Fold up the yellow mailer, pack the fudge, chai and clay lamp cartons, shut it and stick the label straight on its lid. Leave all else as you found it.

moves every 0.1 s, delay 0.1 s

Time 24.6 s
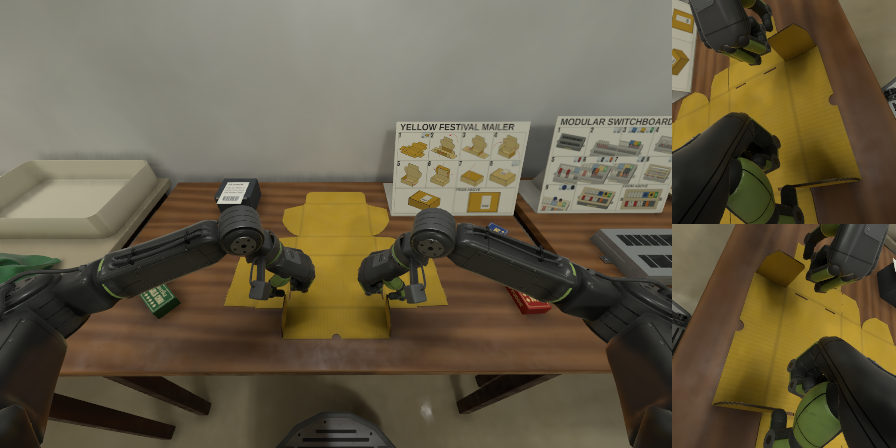C545 R527624325523597493408524530007t516521606i521542563m506544574r490540567l479539560e605581289 L470625325477597493408476469007t516479606i521458563m506456574r490460567l479461560e391580290 E500545

R531497538 L468496536
R529499538e501491503 L470499537e498491502
R524504540 L476504540
R518510543 L483510542
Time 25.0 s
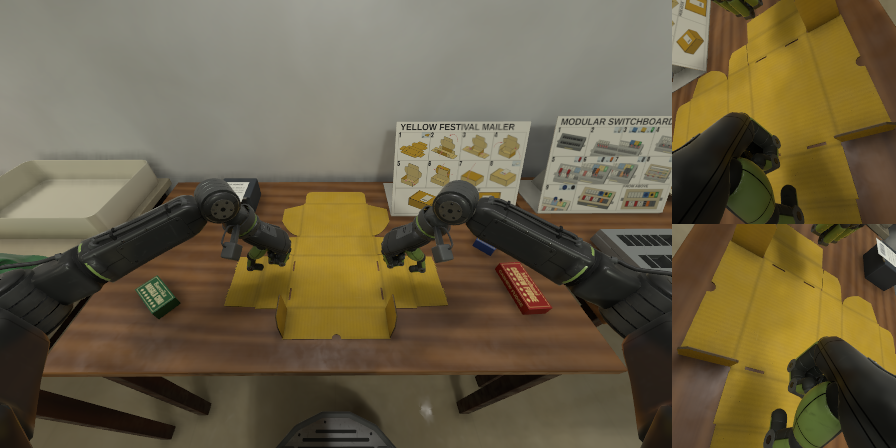C545 R540624342523597492408524530007t516521606i521542563m506544574r490540567l479539560e605578290 L456624341477597492408476469007t516479606i521458563m506456574r490460567l479461560e391577291 E500545

R513515544 L487515542500500500500
R512516545 L488516543
R511516544 L488516543
R510515540 L489514539
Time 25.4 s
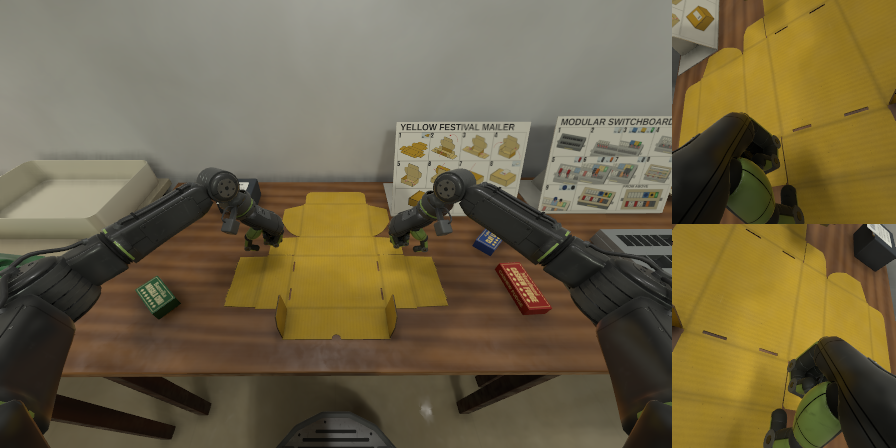C545 R546631361523597492408524529007t516521606i521542563m506544574r490540567l479539560e595579298 L450631361477597492408476469007t516479606i521458563m506456574r490460567l479461560e401578298 E500545

R506508524 L494508523
R502502507 L498502507
L500498499501500500500
hold
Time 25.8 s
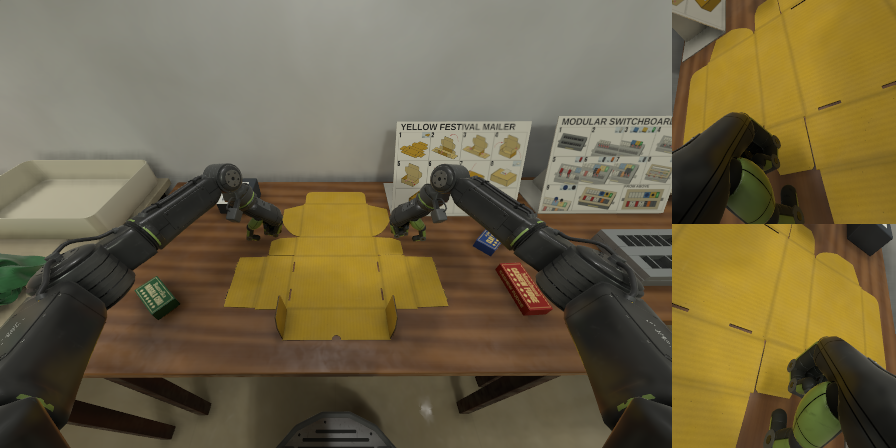C545 R548634370523597492408524529007t516521606i521542563m506544574r490540567l479539560e590579300 L448634369477597492408476469007t516479606i521458563m506456574r490460567l479461560e405578300 E500545

R500501499 L500501499500500500500
R499511500 L501512500
R497521500 L502522500
R497525499 L503525500
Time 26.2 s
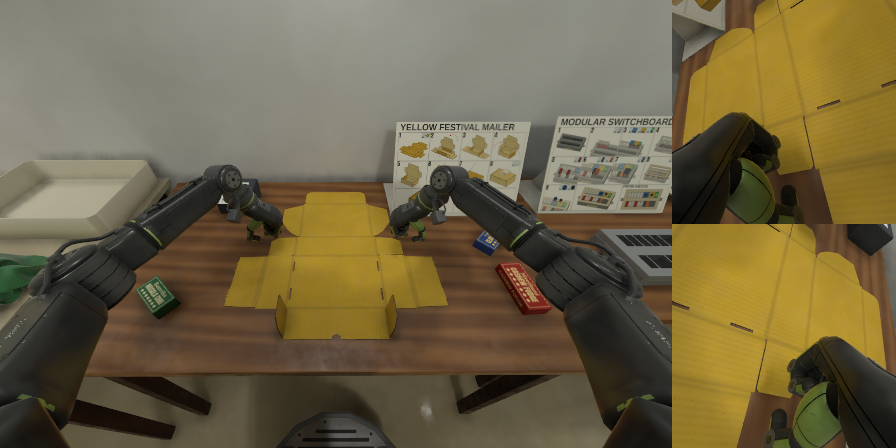C545 R548637370523597492408525530007t516521606i521542563m506544574r490540567l479539560e589581301 L448638370477597492408476469007t516479606i521458563m506456574r490460567l479461560e407580301 E500545

R497523499 L503523499
R497518499 L502518498
R497512499 L503512498
R493506499 L507505499
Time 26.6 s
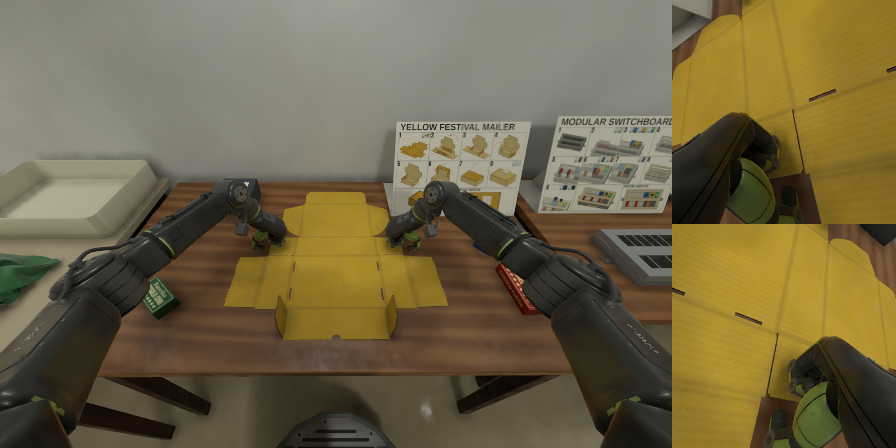C545 R547647370523597492408525529007t516521606i521542563m506544574r490540567l479539560e586584300 L449647370477597492408476469007t516479606i521458563m506456574r490460567l479461560e410584301 E500545

R489502498 L511501499
R487501498 L513500499
R487500498 L513499499
R489495498e496496504 L511494499e504495504
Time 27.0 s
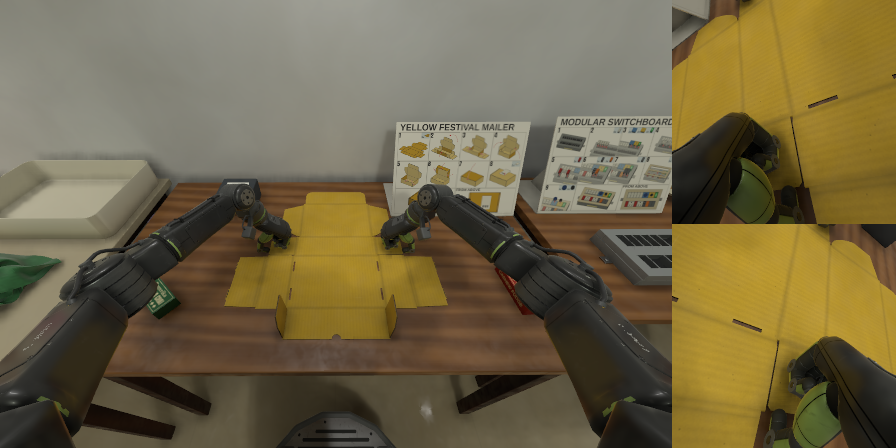C545 R544648371523597493408524530008t516519607i521542563m507543574r490540567l479539560e584585302 L453648370477597492408476469009t515481607i521458563m506457574r490460567l479461560e412584302 E500545

R490488499e499493504 L510488499
R488478499 L512478499
R483471498 L516471498
R477470498 L522469498
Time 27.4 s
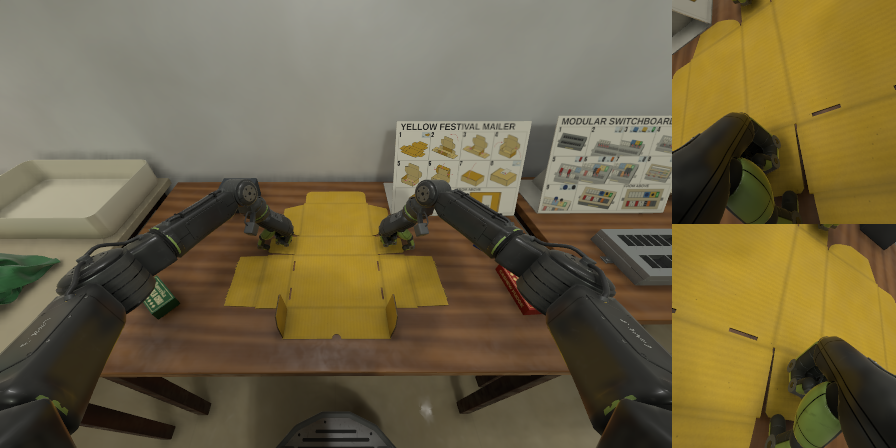C545 R542642370524597493408525530012t514516610i521542563m506544574r490540567l479539560e585581302 L455642370477597492408475469012t514484609i521458563m506456574r490460567l479461560e411580303 E500545

R472474498 L527473498t503495497
R468481498 L532480499
R465487498 L533488499
R464496498 L533497499
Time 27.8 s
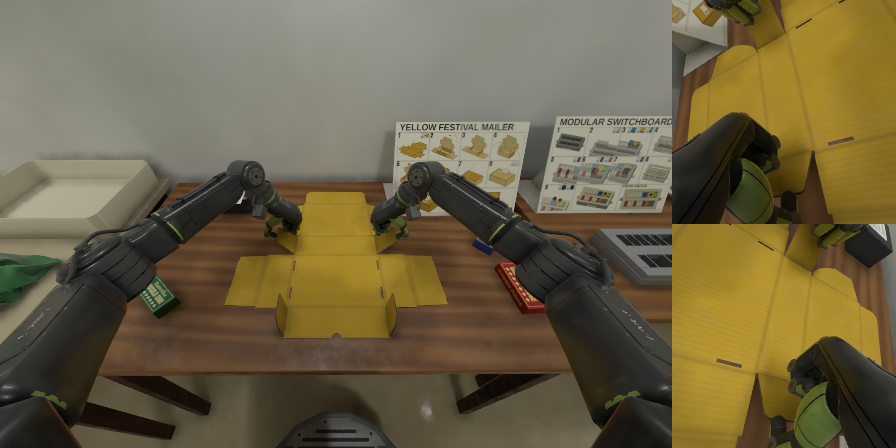C545 R532630372524597493408525530011t514517607i521542563m506544574r490540567l479539560e580577307 L465630371477597493408476469010t515482607i521458563m506456574r490460567l479461560e415577308 E500545

R466504498 L532503499
R469511498 L530509499
R473515498 L527514499
R479518498 L520521498
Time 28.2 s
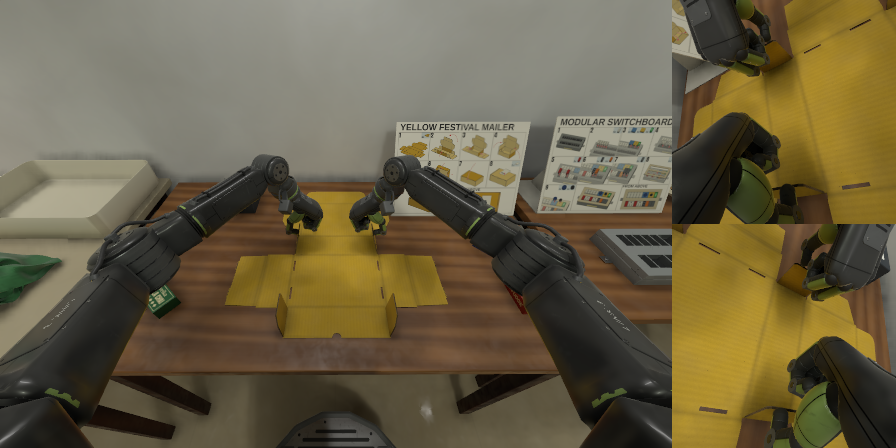C545 R518631371524597492408525529007t516521606i521542563m506544574r490540567l479539560e572579309 L479630371477597492408476470005t517477605i521458563m506456574r490460567l479461560e425577310 E500545

R485520498 L511525497e512508500
R493522498 L505524497
R499521498 L500521498
R502518499 L499518498r500500499
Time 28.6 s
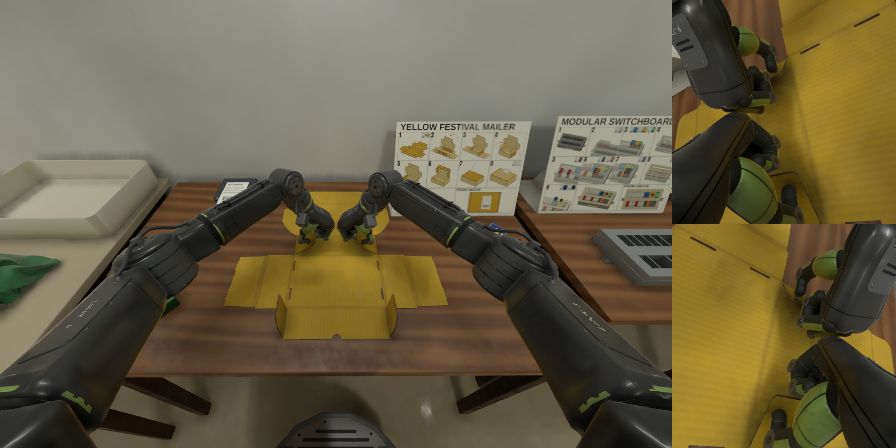C545 R513641370524597493408525529007t517521606i521542563m506544574r490540567l479539560e568583308 L484641370478597492408476470007t517479606i521458563m506456574r490460567l479461560e429581308 E500545

R502514499 L498515499
R500507499 L499507499
R501499499 L499499499
R502484499e506491503 L498483499
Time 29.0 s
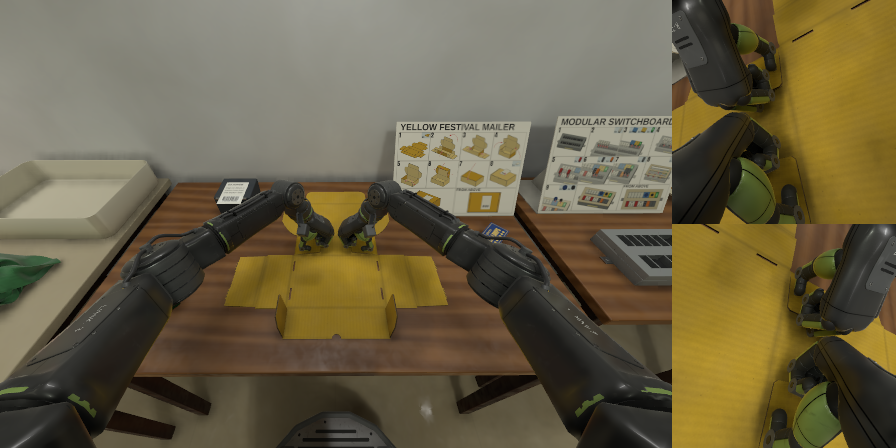C545 R513646370524597493408525530007t517521606i521542563m506544574r490540567l479539560e567584307 L483646370477597492408476469007t517479606i521458563m506456574r490460566l479461560e429583308 E500545

R505468499 L495467499
R513457498 L487457498
R521457495 L479457495
R532466489 L469466489e468486494
